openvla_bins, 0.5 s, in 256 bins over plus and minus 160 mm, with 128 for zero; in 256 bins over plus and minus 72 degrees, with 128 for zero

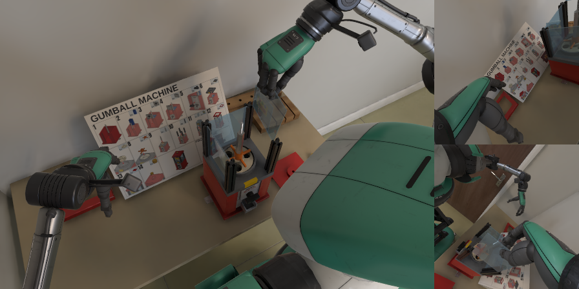R 121 -116 668, -10 55 83, -85 38 -36, 0, tips 16 39 124, 23 53 125, 8 50 125, -10 43 56, -22 42 51. L -232 89 671, -1 55 83, 9 83 -55, 96, tips 15 16 121, 21 -108 123, 4 -110 123, -13 -111 119, -28 -108 100. Base. Camera 925, 1 -56 -83

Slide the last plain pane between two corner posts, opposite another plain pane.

127 129 130 127 128 128 0 128 128 128 128 128 128 128 128 128 128 128 128 128 128 128 128 128 128 128 128 128 255 128 128 128 128 128 128 128 128 128 128 128 128 128 128 128 128 128 128
